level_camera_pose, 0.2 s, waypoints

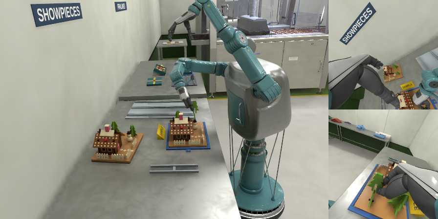R 127 591 1388, 41 91 -8, -14 -2 -99, 0, tips 15 37 124, 16 54 126, 6 44 66. L 78 187 1396, -6 100 -1, 98 6 21, 96, tips 15 12 123, 21 -106 124, 4 -106 125. Base. Camera 711, -2 39 92, 100 6 0
R532648597541591492486498401000t500500500i500500500m500500500 L519547599494600499598506521096t500500500i500500500m500500500 B500500500

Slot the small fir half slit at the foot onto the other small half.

R532653597t501506498i501494497m500500501 L519547599495600499597505522096
